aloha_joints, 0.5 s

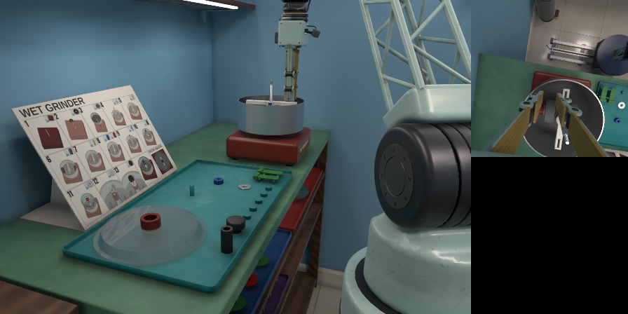R joints 63 35 83 0 61 -65, 422 -750 216, 1 0 -100, -5 100 0, 36. Torso joints 22. Base. Camera 118 536 408, 35 -88 -31, -93 -37 0
[1.092, 0.610, 1.455, 0.005, 1.071, -1.142, 0.20, 0.022, 0.000, 0.000, 0.000]

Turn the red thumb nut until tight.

[1.069, 0.656, 1.330, 0.004, 1.156, -1.680, 0.20, 0.022, 0.000, 0.000, 0.000]
